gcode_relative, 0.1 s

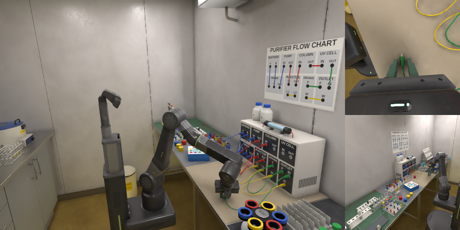R 388 -295 20, 19 46 -87, 93 -38 0, 26. Base. Camera -108 -1119 683, 27 94 -23, 96 -28 -4

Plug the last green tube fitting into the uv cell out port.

G91 G1 X-0.3 Y0.1 Z-0.8
